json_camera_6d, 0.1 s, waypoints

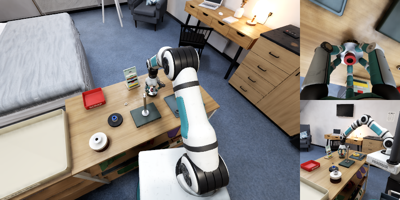R 19 -81 1010, 0 59 81, -100 -7 5, 52, tips 0 -34 146, 33 -11 146, 20 28 147, -20 27 147, -32 -10 147. Base. Head -5 54. Camera 821, 0 -59 -81
{"arm": {"position": [0.019, -0.081, 1.010], "rotation": [-0.083, 0.804, -0.588, -0.997, -0.068, 0.047], "gripper": 0.052, "thumb": [0.000, -0.034, 0.146], "index": [0.033, -0.011, 0.146], "middle": [0.020, 0.028, 0.147], "ring": [-0.020, 0.027, 0.147], "little": [-0.032, -0.010, 0.147]}, "base": [0.000, 0.000, 0.000], "head": [-0.093, 0.940]}

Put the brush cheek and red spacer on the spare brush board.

{"arm": {"position": [0.019, -0.079, 1.012], "rotation": [-0.088, 0.807, -0.584, -0.996, -0.077, 0.044], "gripper": 0.047, "thumb": [0.000, -0.031, 0.146], "index": [0.030, -0.010, 0.146], "middle": [0.018, 0.025, 0.147], "ring": [-0.018, 0.024, 0.147], "little": [-0.028, -0.009, 0.147]}, "base": [0.000, 0.000, 0.000], "head": [-0.091, 0.940]}
